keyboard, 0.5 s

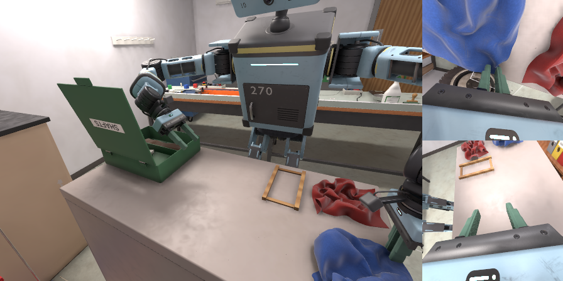R -89 289 593, 67 64 -37, -49 0 -87, 57. L 367 406 261, 0 100 0, 35 0 94, 11. Base. Camera 420, -2 44 90, 100 5 0

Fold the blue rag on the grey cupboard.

L> d1 f1 j1 x6
